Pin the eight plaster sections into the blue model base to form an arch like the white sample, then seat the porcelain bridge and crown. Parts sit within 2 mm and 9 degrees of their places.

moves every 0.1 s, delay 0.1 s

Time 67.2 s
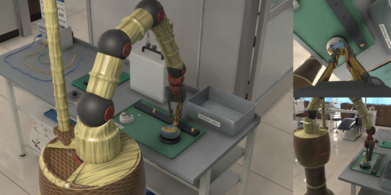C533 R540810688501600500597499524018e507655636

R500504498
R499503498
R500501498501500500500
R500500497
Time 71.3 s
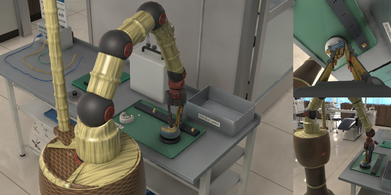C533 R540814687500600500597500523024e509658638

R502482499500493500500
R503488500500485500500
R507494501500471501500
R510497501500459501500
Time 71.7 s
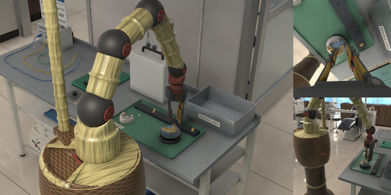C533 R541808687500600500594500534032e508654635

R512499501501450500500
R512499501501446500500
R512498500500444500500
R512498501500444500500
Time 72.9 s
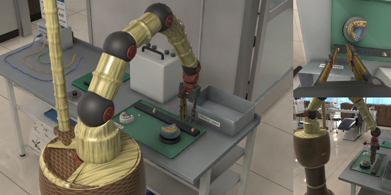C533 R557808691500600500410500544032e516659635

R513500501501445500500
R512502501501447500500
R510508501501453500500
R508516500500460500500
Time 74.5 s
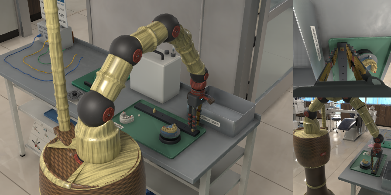C533 R566819692500600500436500423032e522670638

R499503498
R499507499
R499510499
R499510498
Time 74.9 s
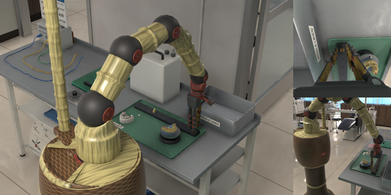C533 R566821692500600500436499423032e523671639

R500508498500500500483
R500504498
R499501499
R499499499
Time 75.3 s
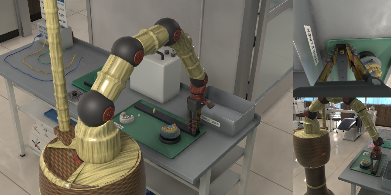C533 R566825692499600499436499423032e524675640

hold
R500498498501500500481
hold
hold
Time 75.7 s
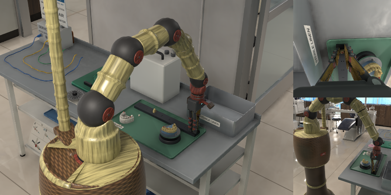C533 R566825692499600500436500423017e524675640

hold
R499498499500500500493
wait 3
R500496499
R500491498
R499482498500501500500
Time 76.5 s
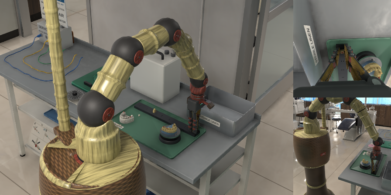C533 R566825692499600500436500423017e524675640

R498472499500504500500
R496464499499512500500
R494461498499522500500
R491467499499535500500
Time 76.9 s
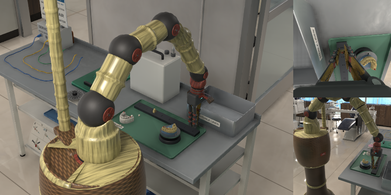C533 R565815692500600500430500429017e521667637

R488476499500544500500
R486487499500549500500
R486493499500551500500
R486497498499552500500
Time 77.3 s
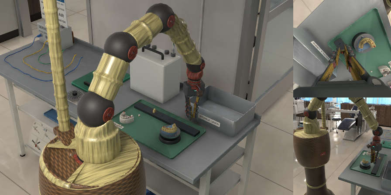C533 R561805692500600500402500481017e517658635

R486497498499552500500
R486498498500552500500
R485498498500552500500
R485498498500552500500
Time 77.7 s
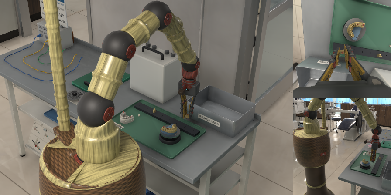C533 R555804692500600500416500554017e514656635

R486498499500552500500
R486498498500552500500
R486498498500552500500
R486498498500552500500
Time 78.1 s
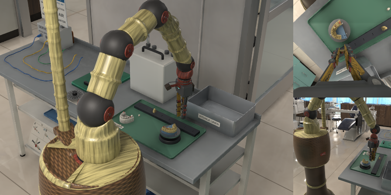C533 R549804692500600500477500597017e511655636

R486498498500552500500
R486498498500550500500
R487499498500547500500
R489502498500540500500
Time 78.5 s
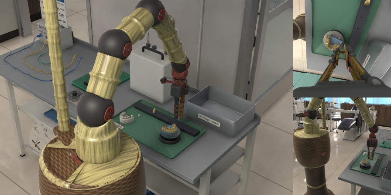C533 R543804692500600500550500587017e508653636

R491505498500533500500
R493508499500524500500
R496508499500516500500
R498506498500509500500
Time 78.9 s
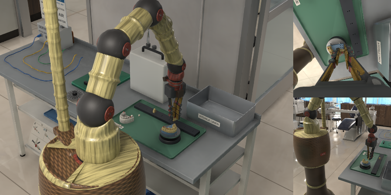C533 R539807692499600500585500552017e506654637

R499502498
R499499499500501499500
R499498499
hold
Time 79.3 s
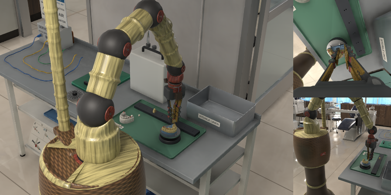C533 R539809692500600500589500545017e506655638

hold
hold
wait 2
R499499498500501500500
R499502498
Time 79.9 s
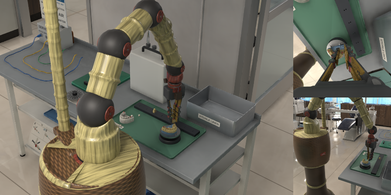C533 R539809692500600500590500544017e506656638

R500504498500501500500
R500504498
R500503498
R500502498
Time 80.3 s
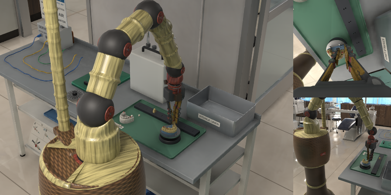C533 R539811691500600500590500543017e507657639

R500500498
R500500498
R499500498
R499502498
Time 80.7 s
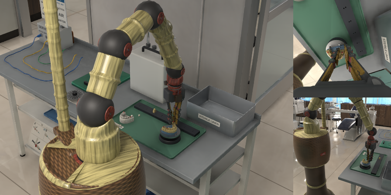C533 R539813691500600500590500543017e507658639

R500502499
R500503498
R499503498
R499503498
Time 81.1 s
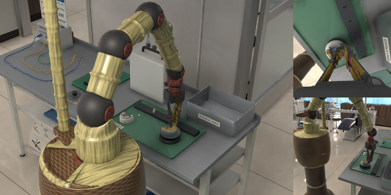C533 R539814691500600500590500543017e508659639

R499502498
R500501498
R500500498
hold
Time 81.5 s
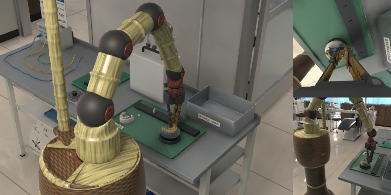C533 R539815691500600500590500543017e508660640

hold
R500498499
hold
hold
hold
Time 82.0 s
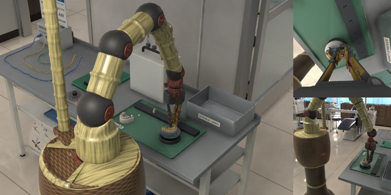C533 R539815691500600500590500543017e508660640

R500498499501500500510
R500498499500500500507
hold
hold
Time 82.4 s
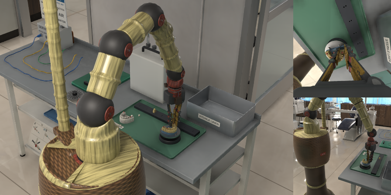C533 R539815691500600500590500543019e508660640

R499499498
hold
R499498498
hold
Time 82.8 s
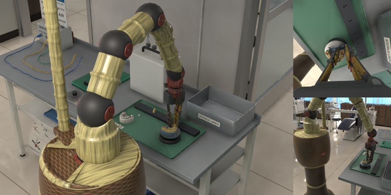C533 R539816691500600499590500543024e508660640

hold
R499496499
R499494498501500500508
R499486498
R499480498500499500500
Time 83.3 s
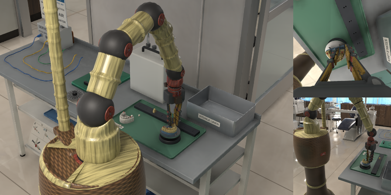C533 R539814691500600500590500543024e508659639

R499481502500494500500
R497487505500487500500
R495493510500475500500
R493496515500462500500
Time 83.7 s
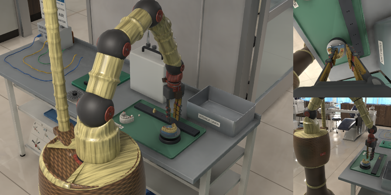C533 R538808693500600500583500555032e506655638

R490499518500453501500
R489498520500449501500
R489498520500446500500
R490498520501446500500
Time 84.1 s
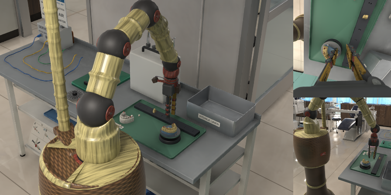C533 R534808701500600499528501596032e503657642

R489498520501446501500
R489498520501446501500
R489498521501446501500
R489498520501446500500
